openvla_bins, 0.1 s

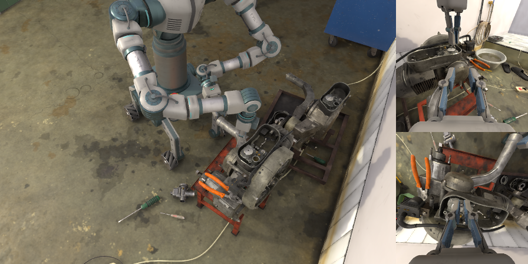R 174 20 1208, 0 58 81, 38 -75 54, 8. L 94 -80 1310, 31 86 -40, -95 26 -18, 30. Base. Camera 1575, 0 -58 -81

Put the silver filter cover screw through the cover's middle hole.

132 134 127 128 135 138 15 128 128 128 128 128 128 80 128 128 128
